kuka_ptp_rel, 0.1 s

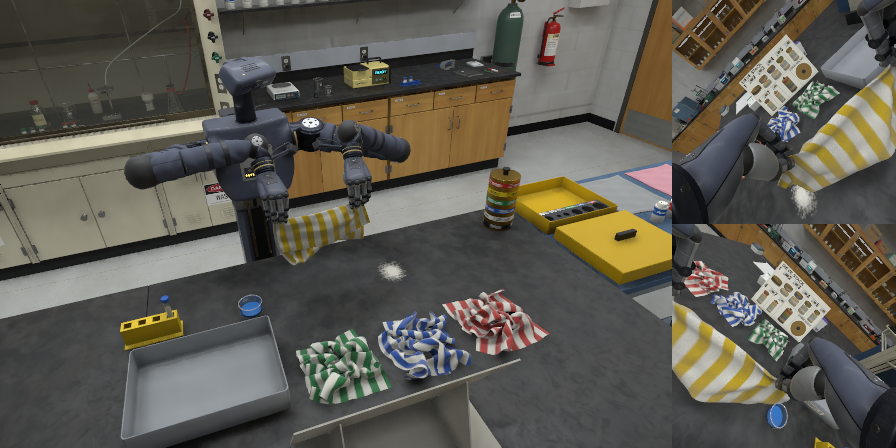R joints 109 26 -88 119 -115 91 -90, 489 -22 265, 13 1 -99, 99 4 14, 0, tips 14 43 124, 18 54 126, 4 49 125, -13 47 122, -27 49 110. L joints 73 54 -48 124 64 -88 44, 509 191 263, 13 -4 -99, -95 27 -14, 0, tips 15 -37 125, 20 -52 126, 5 -49 126, -13 -47 121, -27 -49 109. Torso joints 728. Base. Camera 1549 -281 899, -79 31 -52, 40 92 -5

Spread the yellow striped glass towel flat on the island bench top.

R: PTP_REL {A1 0.25, A2 -0.01, A3 0.37, A4 0.28, A5 0.55, A6 0.29, A7 0.15}
L: PTP_REL {A1 0.34, A2 0.06, A3 0.19, A4 0.29, A5 0.61, A6 -0.67, A7 0.21}
